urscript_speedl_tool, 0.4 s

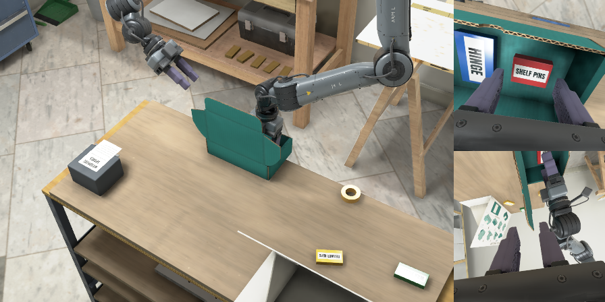R -170 1077 1325, 69 57 -45, 56 -2 83, 30. L 33 1311 1279, -12 99 -5, 83 7 -56, 72. Base. Camera 1380, -4 72 69, 100 6 0

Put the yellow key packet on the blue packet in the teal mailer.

speedl(in_tool([0.000, 0.000, 0.000, 0.00, 0.00, 0.00]), a=5) # right
rq_move(174) # right
speedl(in_tool([-0.014, 0.033, -0.134, 0.27, -0.01, -0.03]), a=5) # left
rq_move(60) # left
set_base([0.000, 0.000, 0.000])
